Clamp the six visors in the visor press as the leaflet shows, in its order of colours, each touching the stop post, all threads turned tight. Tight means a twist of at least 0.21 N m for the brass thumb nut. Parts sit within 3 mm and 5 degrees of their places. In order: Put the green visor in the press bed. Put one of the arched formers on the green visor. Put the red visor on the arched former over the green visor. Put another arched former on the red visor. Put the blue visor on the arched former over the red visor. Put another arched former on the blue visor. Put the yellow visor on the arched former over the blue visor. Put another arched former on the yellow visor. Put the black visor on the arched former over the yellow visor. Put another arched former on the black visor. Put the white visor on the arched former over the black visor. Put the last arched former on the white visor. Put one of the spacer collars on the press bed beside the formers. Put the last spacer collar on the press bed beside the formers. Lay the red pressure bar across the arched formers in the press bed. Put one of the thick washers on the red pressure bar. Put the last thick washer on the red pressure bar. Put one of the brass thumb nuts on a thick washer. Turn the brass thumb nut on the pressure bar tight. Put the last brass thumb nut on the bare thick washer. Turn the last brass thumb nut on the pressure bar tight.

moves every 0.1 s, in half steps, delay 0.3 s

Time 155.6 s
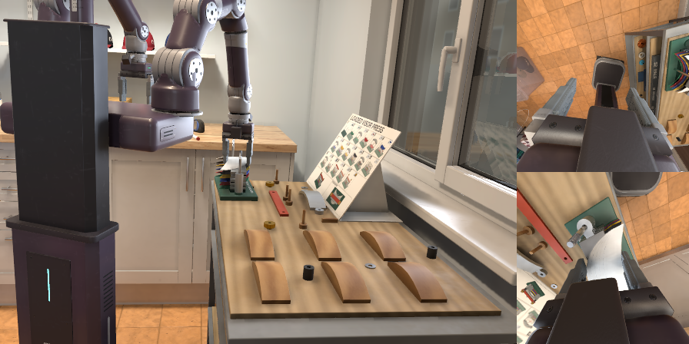C514 R487586626501600500401501514065e474464603 L398544656500600501595500470094e374441610

R496500498
hold
hold
R496498498500498500513
R499498498
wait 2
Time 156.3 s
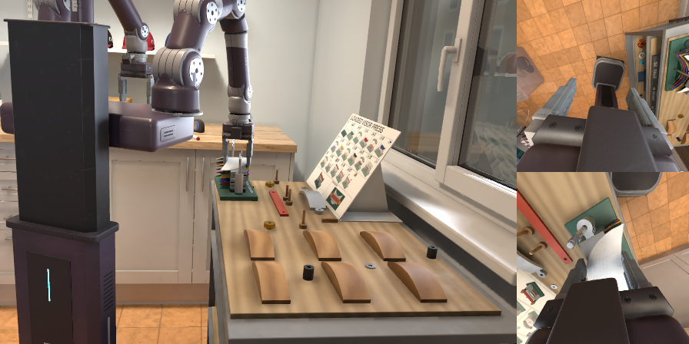C514 R487586626501600500401501514068e474464603 L398544656500600501595500470094e374441610

hold
R499464498
R506434498
R539446493500496500500
R574478488498490501500
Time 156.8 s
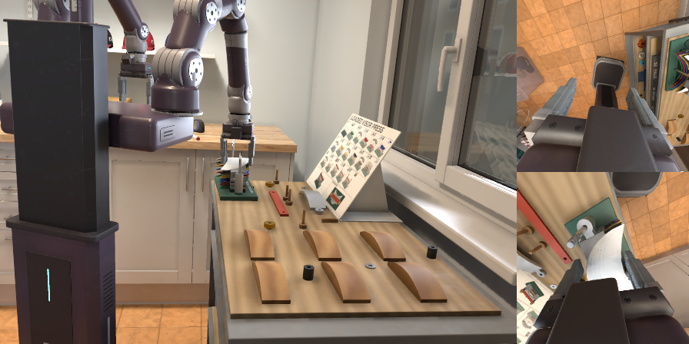C514 R487586626501600500401501513078e474464603 L398544656500600501596500470094e374441610

R596504488498488501500
R606520488500488500500
R606526485500488500500
R604524485501488497500
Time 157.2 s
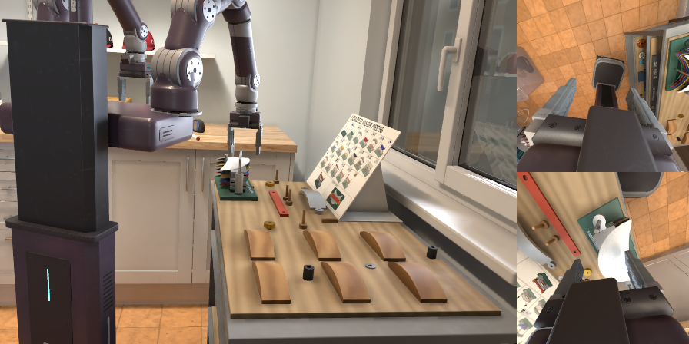C514 R495577625501600500400501509078e477458597 L397544656500600501595500470094e374441610

R602524483501488497500
R604524485501488497500
R605524487501488497500
R600524487501488497500
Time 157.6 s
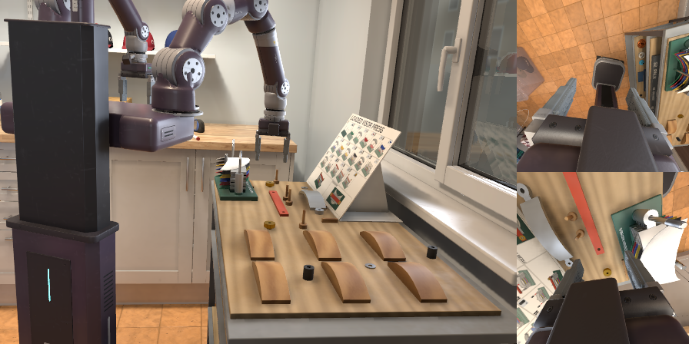C514 R517582622500600500400500500078e491466595 L398544657500600501595500470094e374441610

R584522488500490500500
R564514490500494500500
R534506493501496497500
hold
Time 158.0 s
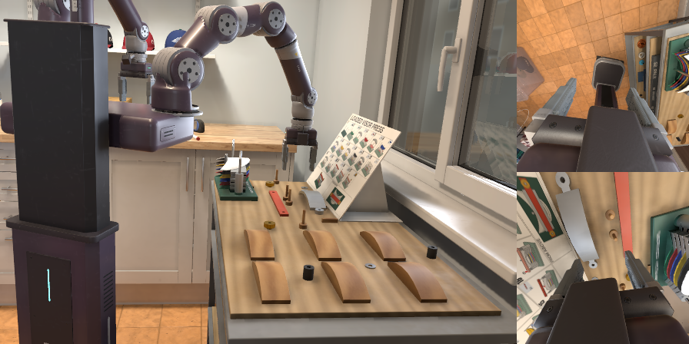C514 R539588619499600500400499491078e503476593 L398544656500600501595500470094e374441610

hold
hold
hold
hold
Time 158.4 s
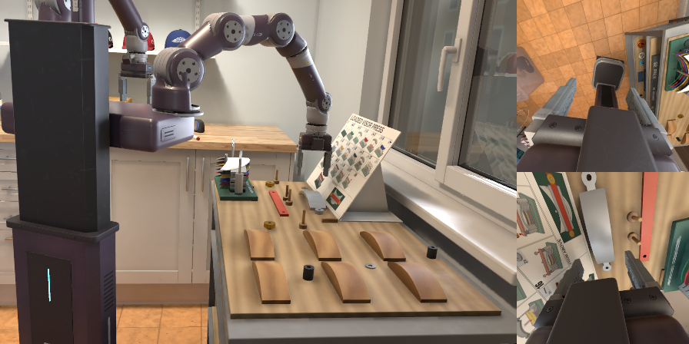C514 R548590618499600500401499488078e508481592 L398544656500600501595500470094e374441610

hold
hold
hold
hold
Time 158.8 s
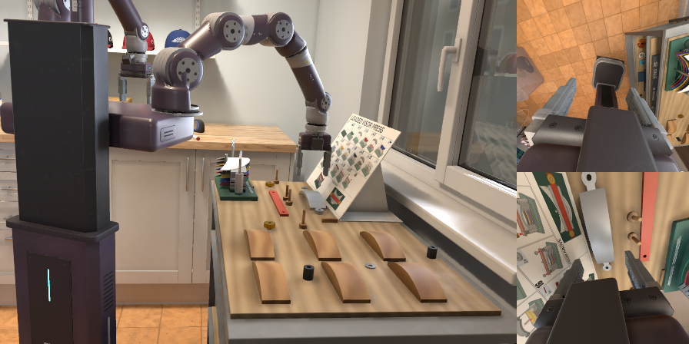C514 R548590618500600500401500488078e508481592 L398544656500600501595500470094e374441610

hold
hold
R497496499
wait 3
R498522497500500500488
R498548494
R497556492
